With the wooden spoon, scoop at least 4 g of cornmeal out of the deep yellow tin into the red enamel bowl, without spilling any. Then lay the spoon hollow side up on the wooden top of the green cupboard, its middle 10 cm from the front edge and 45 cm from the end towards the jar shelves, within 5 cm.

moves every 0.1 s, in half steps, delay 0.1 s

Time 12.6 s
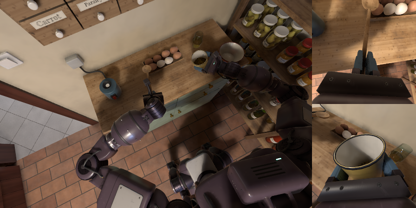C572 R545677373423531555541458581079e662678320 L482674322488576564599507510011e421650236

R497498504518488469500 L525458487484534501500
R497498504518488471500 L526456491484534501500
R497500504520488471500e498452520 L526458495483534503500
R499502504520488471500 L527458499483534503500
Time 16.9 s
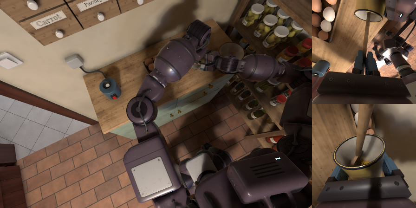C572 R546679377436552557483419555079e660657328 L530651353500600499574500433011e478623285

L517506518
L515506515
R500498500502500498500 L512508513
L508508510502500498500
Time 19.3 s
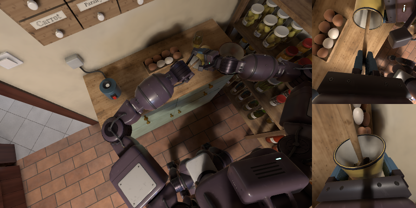C572 R547676377442552563474415545079e658654330 L525665348528584547572514432011e447643269

R500496498498500502500 L497508495484494466500
R500498500498500502500 L497512495484494466500
R500494500 L497510495490496469500
R502492498500500502500 L497512495495496473500
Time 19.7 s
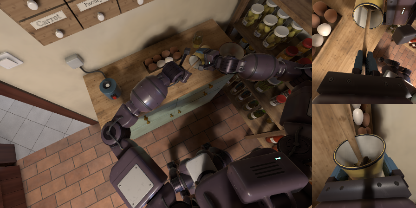C572 R546676377442552563475415546079e658654330 L525667347545580540575490434011e444651267

R500494500 L497520495506498479500
R500498500 L498524498519500487500
R500496500 L500528498529500496500
R500492498 L500528498535500499500
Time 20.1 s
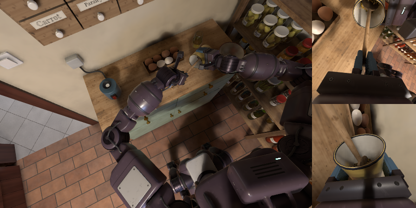C572 R547675377441551562475415547079e659653330 L524671346554571546574486434011e441659261

R500494500 L500532500535500499500
R498496500 L500530500533500498500
R500496500 L499520496523498497500
R500494498500500502500 L496508491513498496500
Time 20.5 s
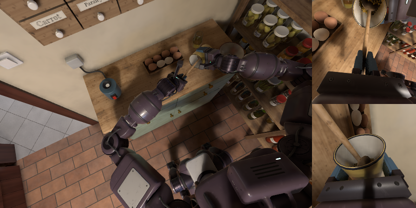C572 R546674377441551563475415547079e658653330 L524677346554558561574501433011e439668256

R500496500498500502500 L487496485500500498500
R500500500497500504500 L482488480494502501500
R500500500497500504500 L477478475489502504500
R500500498495500503500 L475474473489500506500
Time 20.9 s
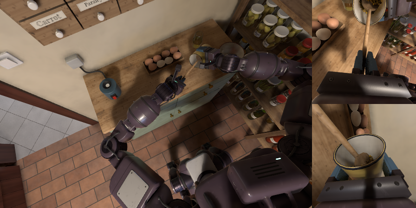C572 R546673377440551562477415548079e659653330 L521676343554557561575501433011e435666253

R500498500495500503500 L477474475490500508500
R500500500497500504500 L480480478490500508500
R500500500497500504500 L486484487493500507500
L492488490
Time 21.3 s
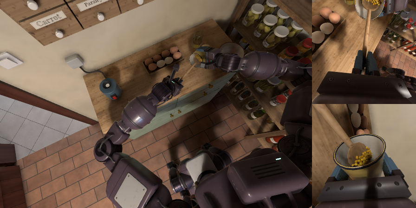C572 R546673377439552560479416550079e659653329 L517671338551564557574500433011e432660251

hold
L498498498500500500500
hold
hold
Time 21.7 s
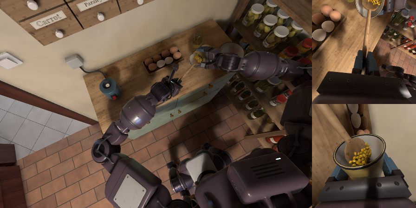C572 R546673377439552560479417551079e659653329 L516670337551565556574500433011e432659251

hold
R500500498500500502500
R502502498497502505500
R504504499494504511500 L500500498
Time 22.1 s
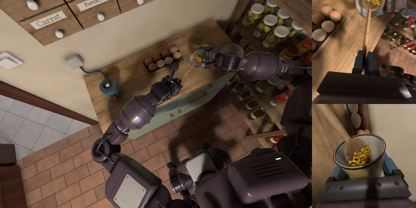C572 R546673376438552560480417552079e660653329 L516670337550566556574500433011e432659251

R504506499491506514500 L499500496
R504510499486506520500 L499500494
R504512499483508525500
R507512497482510527500 L501498496
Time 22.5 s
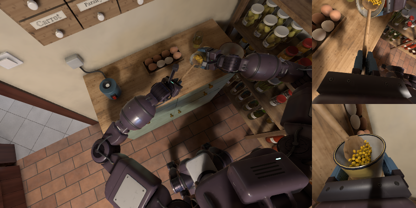C572 R547675376435549558492420559079e662657327 L516670336550566556574500433011e432659250

R505512495482510527500 L501496496
R505512495482510527500e511528486 L501494494
R505512497482510527500e509530486 L503494496
R503512496482510529500e507536483 L503494496
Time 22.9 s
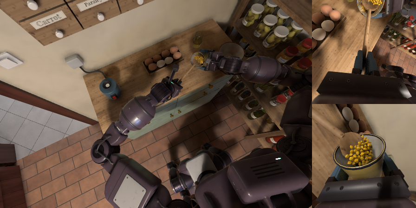C572 R548678375430544556511429569079e664663324 L516670335550566556574500433011e431659250

R503510496482510529500 L504492499
R503510495482510527500 L504492499
R503510495482510527500 L506492501
R501512496482512527500 L506492501
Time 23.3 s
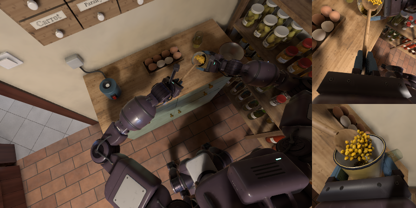C572 R549680374426537555529443577079e665672320 L517668335550566556574500433011e432658251

R501510496482512529500 L506490501
R501508494482510529500 L508490502
R501508494482510529500 L507490504
R499506496482510527500 L509492504
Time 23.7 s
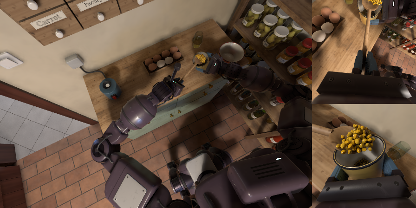C572 R549682373423530556544461581079e664684315 L518666336550566556574500433011e433657252

R499506496480510527500e487550475 L511492504
R499504496480510529500 L513490505
R499506494482510527500 L513490505
R499508496485510524500 L511496506
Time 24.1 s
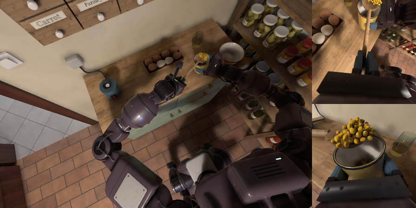C572 R548683372422523558555483582079e661694309 L521665337550566556574500433011e434656255

R498510498487508522500 L509500506
R498512498489506516500e488532479 L507506504
R498512498492504511500 L506508501
R498512498496502507500 L504512501
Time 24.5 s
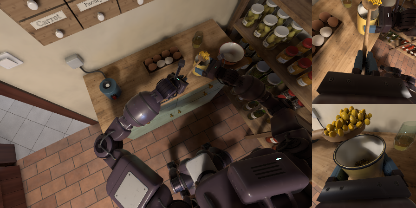C572 R548685372422518560560497580079e658701305 L522665338550566556574500433011e435656256

R500514498e491522484 L502512500
R500510498e489520485 L502510500
R500506500e490516490 L500506500
Re493510494
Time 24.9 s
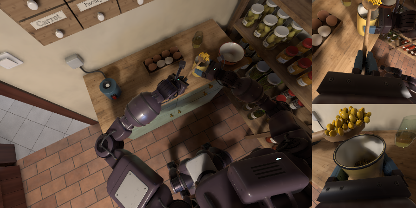C572 R548687372422517560561500579079e656705302 L523667338550566556574500433011e436658256

R500502500498500500514
hold
hold
R500502498500500500500
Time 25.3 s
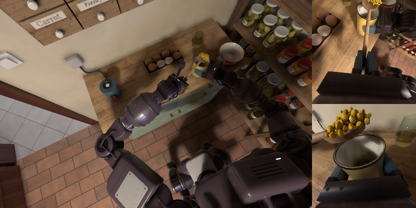C572 R548687372422517560561500579079e656706302 L523668338550566556574500433011e436658256

hold
R500498500
hold
hold
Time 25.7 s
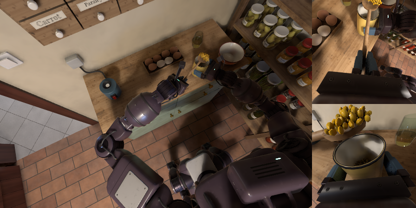C572 R548687371422517560561500579093e656706302 L523668338550566556574500433011e436658256

hold
R507500495 L504500501
R515498489 L507498504
R526496481 L513496507
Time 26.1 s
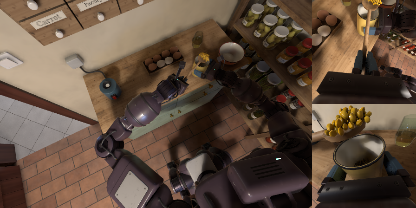C572 R549687371422517560561500579093e657706301 L523668338551566556574500433011e436658256

R534496472 L518496510500498500500
R544498464 L528498514e520492522
R551500459 L537496518
R553504458 L547494522500498500500
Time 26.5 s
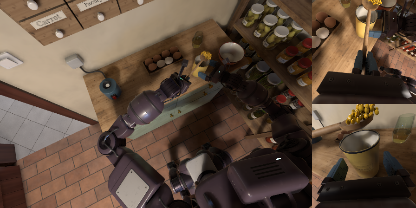C572 R555687366422517560561500579093e663705297 L527667340550566556575500434011e439658259

R553512458e543506439 L554494523
R553518460 L560496524502496500500
R553522462 L565496523
R551522459 L569496522
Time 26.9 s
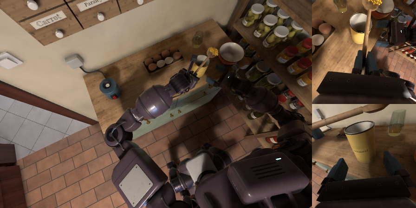C572 R567689356422517560561501579093e675705282 L539666345549566557576500435011e449657269

R551522461 L569496522500498498500
R546520464 L572498519500496498500
R539518469e526498444 L572498517500496500500
R529514477502500500500e515502454 L568498516
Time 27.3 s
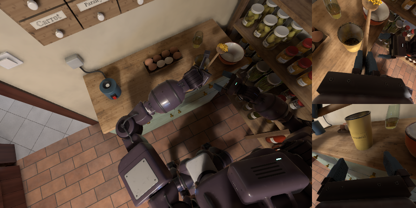C572 R577694349422517560561501579093e684702270 L554666350548566558577500437011e462656277

R519510486e512498472 L562498515502498500500
Re508494489 L556498513
R503500496 L549500512500498498500
L539498510500498498500
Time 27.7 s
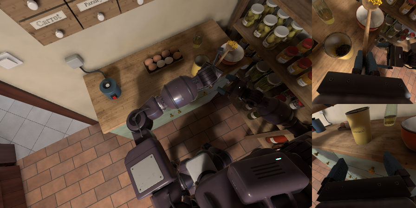C572 R581695346422516560561500579093e685702267 L566666353547566559578500438011e472655282

L529500506500498500500
L520500504
L514500503
hold
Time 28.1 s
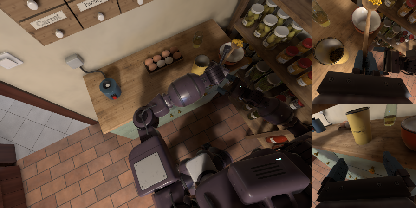C572 R581695346422516560561500579093e685702266 L572666354546566559579500438011e476655284

hold
hold
L500502498498500500500
L502504498496500501500
L504508499493500505500
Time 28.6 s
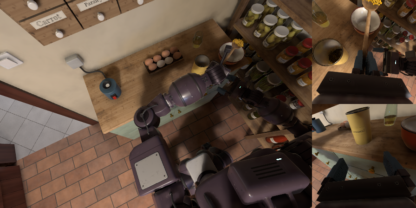C572 R581695346422516560561500579093e685702267 L572666354546566559579499439011e477655284

L506512499489500506500
L508516500484498507500
L508518502482498507500
L510518502482500509500
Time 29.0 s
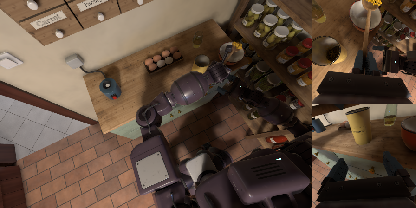C572 R581695346422516560561500579093e685702266 L573668354544572554579498439011e480653285

L510518500482500509500
L510512502480498506500
L510508502477496503500
L507498504473496501500
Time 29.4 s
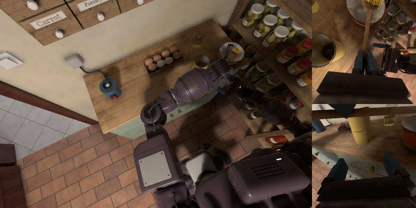C572 R581695346422516560561500579093e685702266 L576672354539582542580493440011e487651288

L509490506472494498500
L507482507470492496500
L507480507469490492500
L504478509468490487500
